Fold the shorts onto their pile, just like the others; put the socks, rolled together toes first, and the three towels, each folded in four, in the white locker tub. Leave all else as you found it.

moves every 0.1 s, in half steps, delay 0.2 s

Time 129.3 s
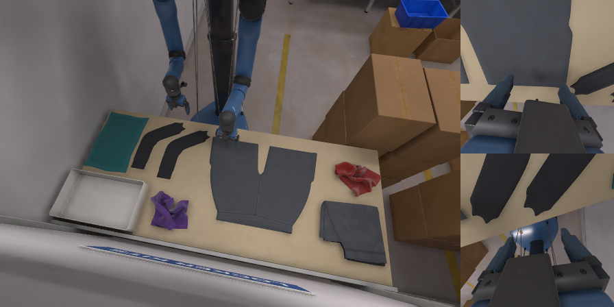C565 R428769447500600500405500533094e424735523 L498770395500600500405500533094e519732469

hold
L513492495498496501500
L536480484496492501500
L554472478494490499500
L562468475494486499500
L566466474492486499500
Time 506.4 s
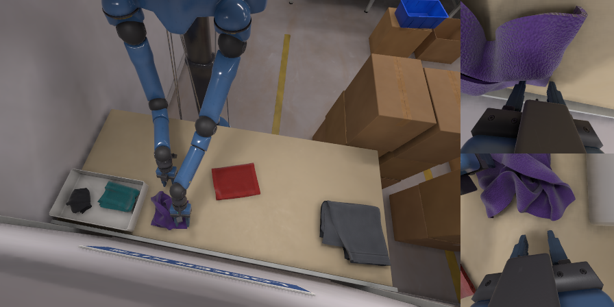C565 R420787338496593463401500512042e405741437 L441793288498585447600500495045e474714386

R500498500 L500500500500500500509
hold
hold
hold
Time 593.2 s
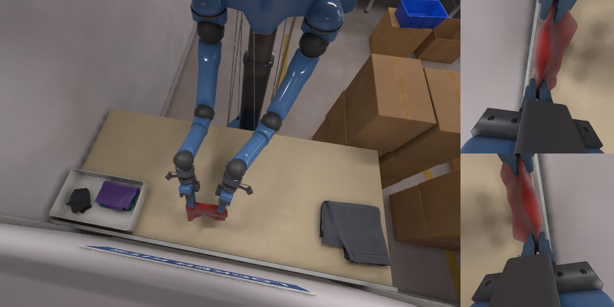C565 R459745302506580440485442420011e470725411 L490744297472580447515558580010e549716392

B504468500
B505461500
L496498501 B506455500
B506450500
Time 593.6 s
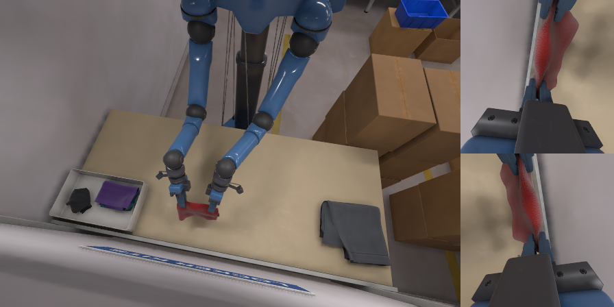C565 R447745303506580440485442420011e460725412 L478744297472580446515559579010e539717393

B506445500
B507442500
B508438499
B508436499
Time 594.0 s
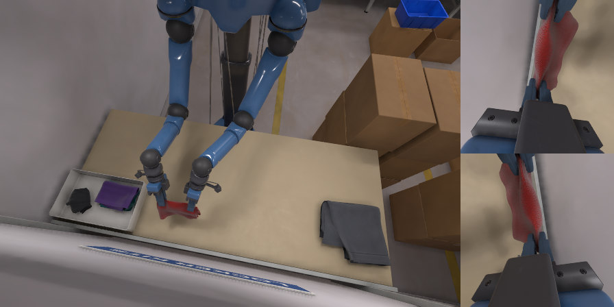C565 R423745305506580440485442420011e437725413 L454744299472580446515559579010e517717395

B508434500
B508434500
B508434500
B508435500
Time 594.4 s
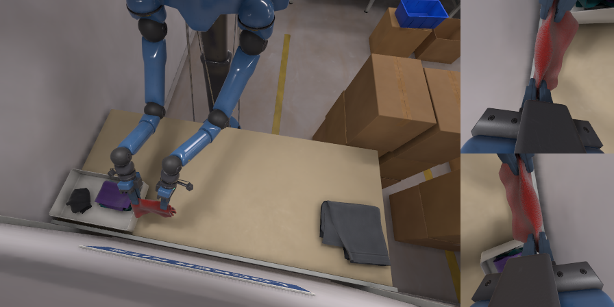C565 R393745307506580440485442420011e408725415 L425744301473580446515559579010e488717397

B507438500
B507441499
B507445499
B506449500
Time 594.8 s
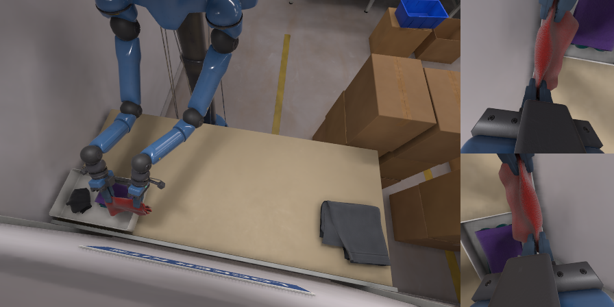C565 R364745309506580440484442420011e379725417 L395744303473580446515559579010e459717399

B505455500
B505460500
B504467500
B503474500
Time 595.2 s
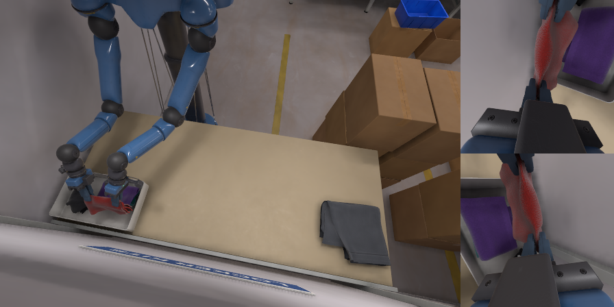C565 R342745311506580440484442420011e356725419 L373744305473580446516559579010e435717400

B502481500
B502489500
L506498501
hold
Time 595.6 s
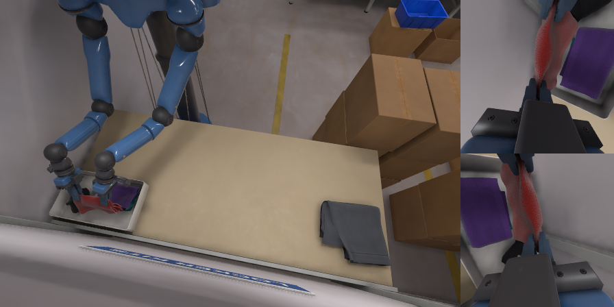C565 R331745311506580440484442420011e343725420 L362744305473580446516559579010e423716401

hold
hold
hold
hold
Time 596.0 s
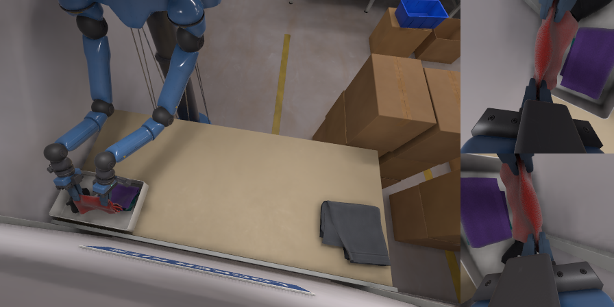C565 R332745311506580440485442420011e343725420 L363744305472580446515559579010e422717401

hold
hold
hold
hold
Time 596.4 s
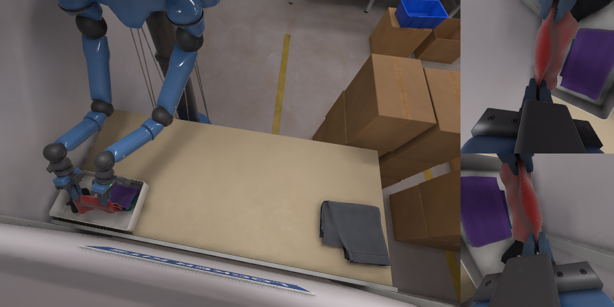C565 R331745311506580440484442420011e343725420 L362744305472580446516559579010e422717401

R499506496497498502500 L501508494498498501500
R499514488494498502500 L499518488496498501500
R498522484493500501500 L499522486494500502500
R498522484 L499522486494500502500
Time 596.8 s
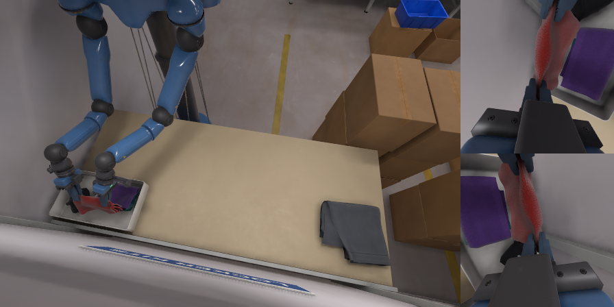C565 R331746310506579439485441421011e343725420 L363746304472579446515559579010e422716401

R499524488496500501500 L500524487494500502500
R498526491494500502500 L500526490
R499530493 L499530493496498501500
R498532494496500501500 L498530494496498501500
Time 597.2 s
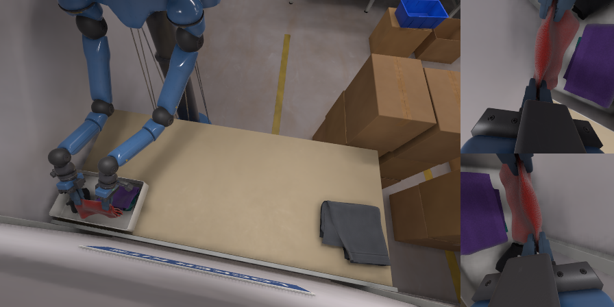C565 R331751307506577437485438423011e343725420 L362751301471577443515562577010e423717401

R498532497 L499532496496500501500
R500530503 L500530500
R503524513 L504524515
R505516526 L507518528500500500500
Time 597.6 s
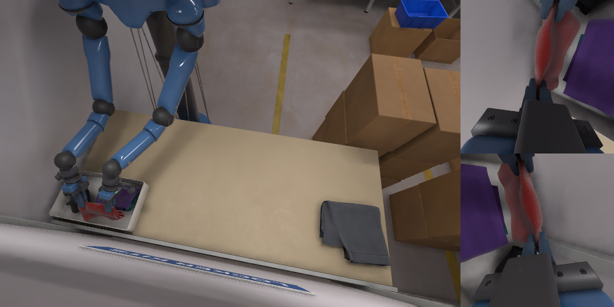C565 R330759306505576435485436424011e343726421 L362759300471576441514564575010e423717401

R507508535504500499500 L507510535504500499500
R508504539509500498500 L508504539509500498500
R507504538510500500500 L507504538512500499500
R506506536510500500500 L507508535512498499500
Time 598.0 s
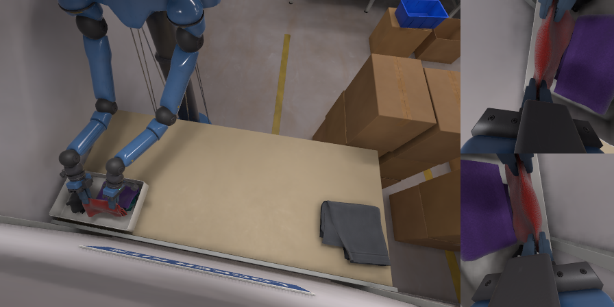C565 R332762312506577437485438423011e344730426 L363762306472577443515562577010e424721405

R506508533512498499500 L506508533512498499500
R506510533513498497500 L506508533512500499500
R506510531513500497500 L506508531513500497500
R505510529516500498500 L506512531515500496500
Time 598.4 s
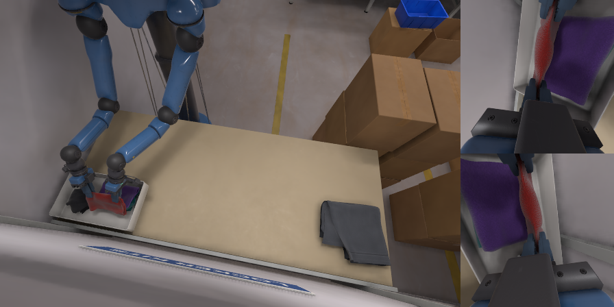C565 R333764320507582443485445418011e345732430 L364764314473582450515555582010e426724408

R505512526516500498500 L507514528516500498500
R504514522516500498500 L504516522516500498500
R503510513512500499500 L503510513512500499500
L501502504
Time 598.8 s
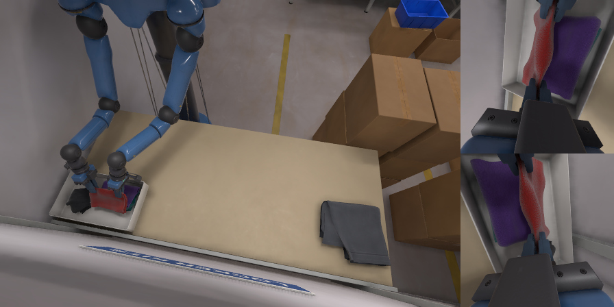C565 R334767326508588453484454413011e345733430 L366767320474587459516546587010e426725409

R500500503502500499500 L500498500502500499500
L501498502502500499500
L501498502
hold
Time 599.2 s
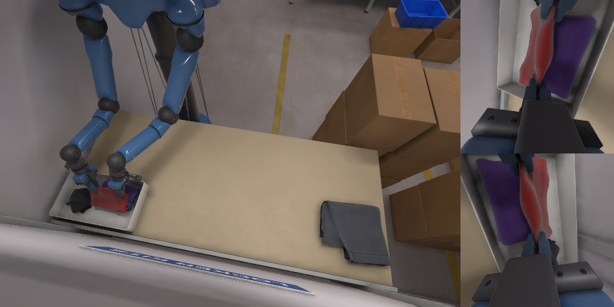C565 R335767327509589456483457411011e345732430 L366768321475589462517543589010e426725409

hold
R502508506507500499500 L502508506509500498500
R503516513513500497500 L503514513515500496500
R502520516518500496500 L504518518518500496500
R502520516520500497500 L504522518520500497500
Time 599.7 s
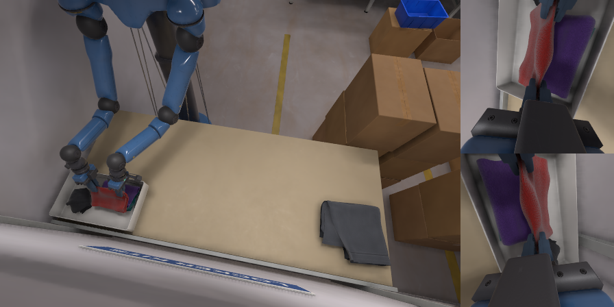C565 R335768328509590457483459410011e345732429 L366768322475590464517540590010e426724408

R502520516522500496500 L504524515520500497500
R502522516522500496500 L503522513522500496500
R501522512520500497500 L503522513522500496500
R502522509520500497500 L501520512520500497500
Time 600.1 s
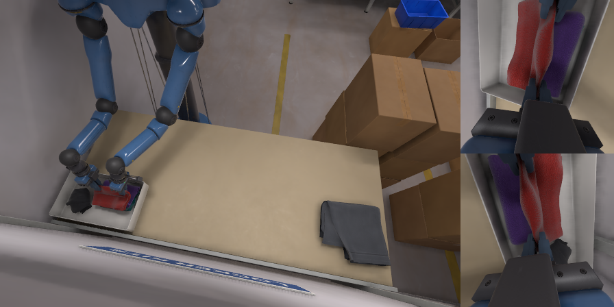C565 R335773331512595471482473405010e344730426 L367773325478595477518527595010e424721405

R501522507518500496500 L502522509518500496500
R501520507514500499500 L502520506515500496500
R501512504510502500500 L502512503509500498500
hold
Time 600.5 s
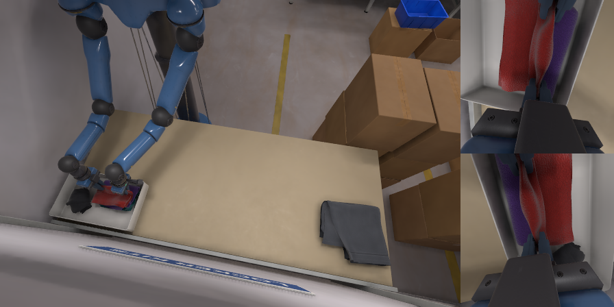C565 R336778333515598485482488402010e343725420 L367778327481598491518512598010e422715399

R500500503500500500500
hold
hold
R499500498
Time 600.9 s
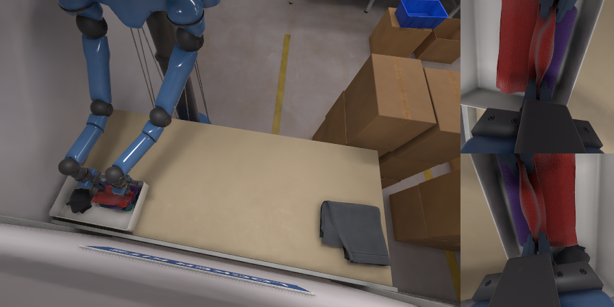C565 R336779334515598488481491402010e343724419 L367780328481598494518509598010e421712398

R499500498500500500510 L501500502502500499510
R500500503503500500507 L502500506503500500508
R502500509506500501515 L502500509504500499516
R501500512507500499500 L503502510508500497500
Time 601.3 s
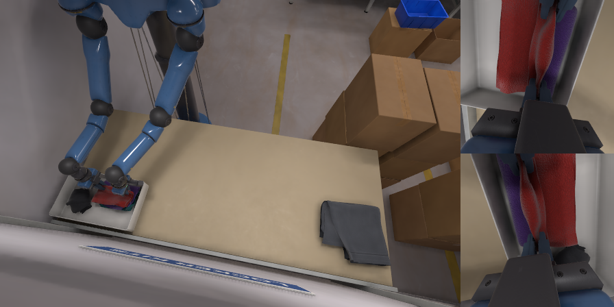C565 R336780334516598488481491402010e343724419 L367779328481598494518509598010e421712398

R501500512509500498516 L503500513510500497521
R502500509507500499500 L501498512509500498500
R502500509504500499514 L501496507504500499505
R502498509 L502496506503500500500
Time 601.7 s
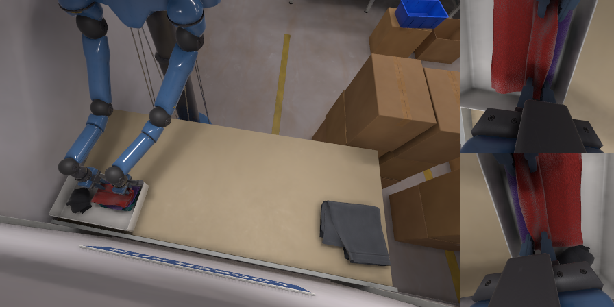C565 R336779336516598493481496402018e342724418 L368780330482598499519504598027e421712397

R501492507 L502494506
R501480504 L501482504
R500468503 L498470504
R501460504 L500460503
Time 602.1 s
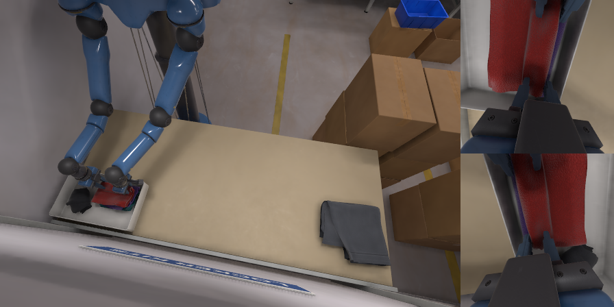C565 R336779337517598494481498402032e343724419 L368779331482598501518502598032e421712397

R501454504498500501506 L501454504497500500506
R502452506496500501500 L502452506493500501500
R503450508493500501504 L502450509491500502510
R502452509491500502500 L503452510491500502500
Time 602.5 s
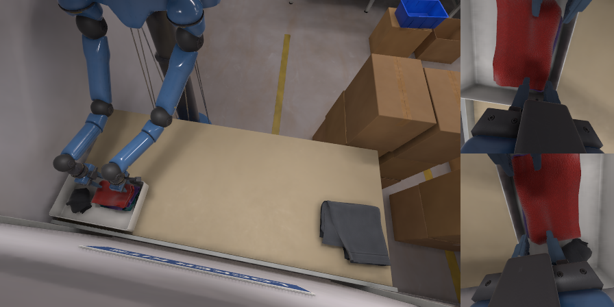C565 R336770338516598494481497402038e343725419 L368770332482598500519503598032e422714399

R503456510491500502503 L500454510491500502503
R503460510491500502500 L500460510491500502500
R502464509491500502500 L501466507491500502500
R501480504 L502482506
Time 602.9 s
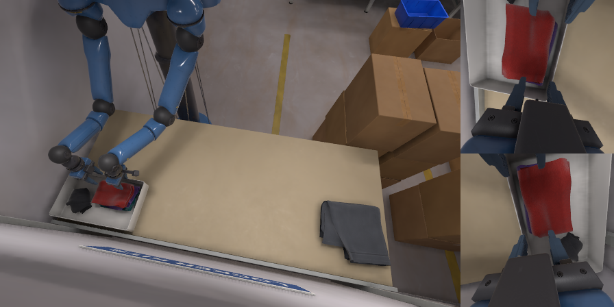C565 R337760340515598487481490402045e343727422 L368760334481598494518510598045e423719403

L501494502
R500500500
hold
hold
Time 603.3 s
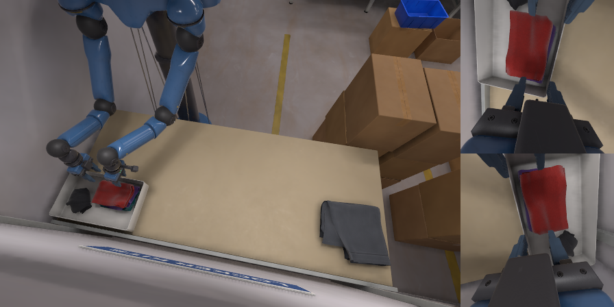C565 R337755341514598484481486403045e343728423 L369755335480597490518514597045e424720405

hold
L498498501
hold
hold
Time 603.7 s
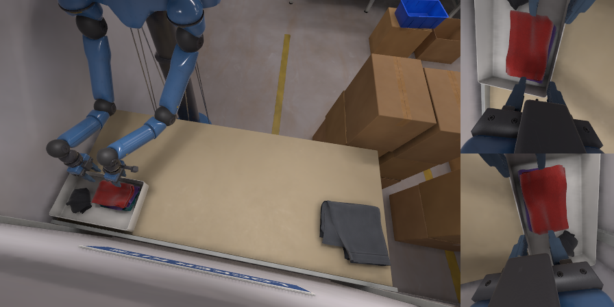C565 R337755341514598484481486403045e343728423 L369755335480597490518514597045e424720404

hold
L503500498504492502500
L506500495507484505500
L505500493509480508500
L505502493511478507497
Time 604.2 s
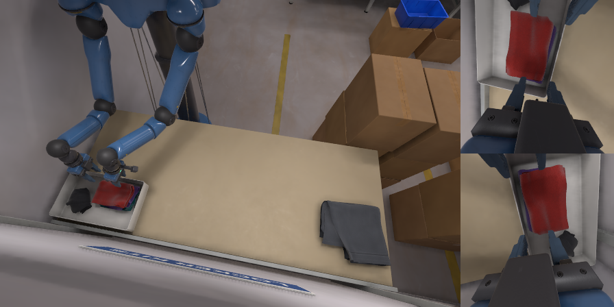C565 R337755341514598484481487403045e343728423 L368755335480597491516513598045e424720404

L505500491511476507500
R498500501 L505500491510476510500
L505502491510476510500
L507504492512476509500
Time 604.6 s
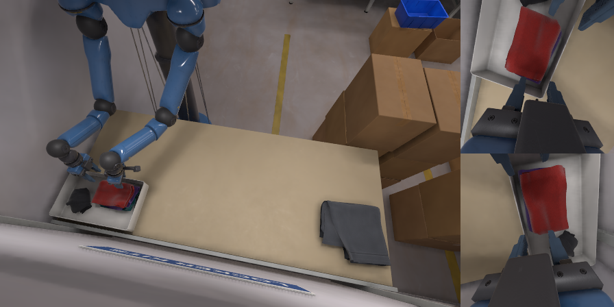C565 R337755341514598484481486403045e343728423 L370755333476597494498506600045e425719402

L507502489512474509500
L506502488512472509500
L506504488512472509500
L506504488513472510500
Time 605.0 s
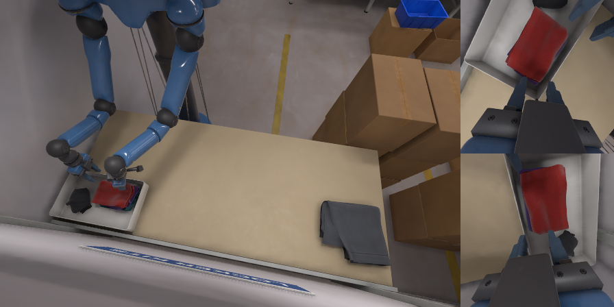C565 R337755341514598484481486403045e343728423 L371756331470595497479496598042e427719400

L506506488513472510500
L506506488513472510497
L505506486513470510500
L503506488513470510500
